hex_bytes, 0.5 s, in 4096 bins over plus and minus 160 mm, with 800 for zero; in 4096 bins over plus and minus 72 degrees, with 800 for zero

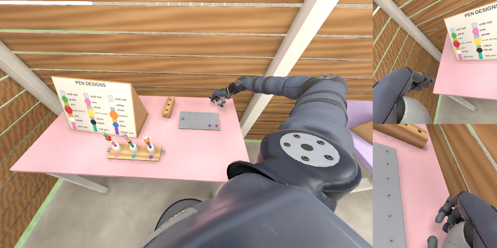R 197 568 611, 0 100 0, -76 0 65, 12, tips 17 28 107, 17 67 108, 6 44 74, -10 40 66, -22 39 59. L -514 180 53, 0 100 0, 56 0 -83, 96, tips 15 12 123, 21 -106 124, 4 -106 125, -13 -107 122, -28 -104 102. Base. Head -34 52. Camera 622, 0 79 62, 100 0 0

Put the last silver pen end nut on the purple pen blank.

4897088D47FB80587ADE1800800800800800800800800800800800800800800800800800800800800800000800800800800800800800800800800800800800800800800800800800800
